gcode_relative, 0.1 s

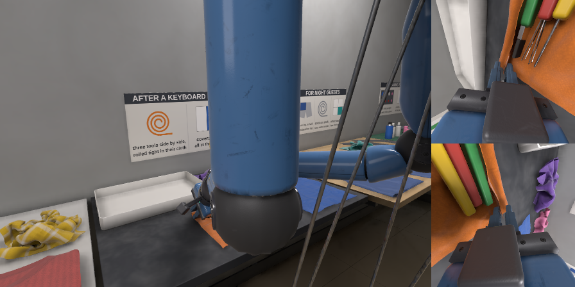R 498 -123 27, 71 0 -71, 71 0 71, 14. L 494 96 28, 71 0 -71, -71 1 -71, 14. Base. Camera -127 381 388, 84 -50 -20, -51 -86 -4

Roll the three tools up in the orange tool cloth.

T1 G91 G1 X-1.0 Y0.0 Z-1.2 A0.0 B0.0 C0.0 S8.9
T2 G91 G1 X-1.0 Y0.0 Z-0.2 A0.0 B0.0 C0.0 S9.0
